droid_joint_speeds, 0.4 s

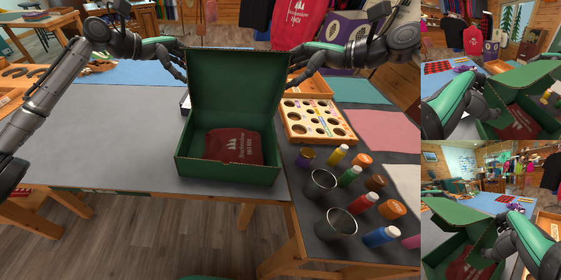R joints 81 56 -67 87 116 -45 11, 599 -139 274, -9 71 -70, 94 30 18, 55, tips 16 12 124, 21 82 125, 4 81 125, -13 82 121, -28 84 109. L joints 62 41 -35 85 93 -60 16, 607 116 277, -10 -71 -70, -93 31 -19, 55, tips 15 -11 125, 21 -82 125, 4 -81 125, -13 -82 122, -28 -84 109. Torso joints 251. Base. Head 6 40. Camera 135 8 503, 68 7 -73, 10 -100 -1

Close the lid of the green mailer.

[-0.12, 0.11, 0.06, 0.18, 0.04, 0.10, -0.20, 0.44, 0.000, 0.002, -0.002, 0.000, 0.000, 0.000, 0.000, 0.000, 0.000, 0.000, 0.000, 0.000, 0.000, 0.000, 0.000, -0.20, 0.12, 0.08, 0.27, 0.00, 0.14, -0.09, 0.48, -0.002, -0.012, 0.000, 0.000, 0.007, -0.002, -0.001, 0.003, -0.002, 0.000, 0.012, 0.000, 0.001, 0.011, 0.000, 0.000, 0.000, 0.000, 0.000, 0.00, 0.00]
